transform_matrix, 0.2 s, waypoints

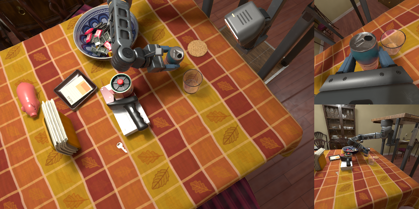R 597 37 133, -81 23 -54, 39 90 -21, 65. Camera 922 410 921, -18 -31 -93, -79 62 -5
matrix: -0.435 0.386 -0.813 0.597 0.374 0.899 0.227 0.037 0.819 -0.205 -0.535 0.133; gripper: 0.065

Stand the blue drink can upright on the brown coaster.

matrix: -0.457 0.389 -0.800 0.594 0.495 0.858 0.135 0.051 0.739 -0.334 -0.585 0.133; gripper: 0.061
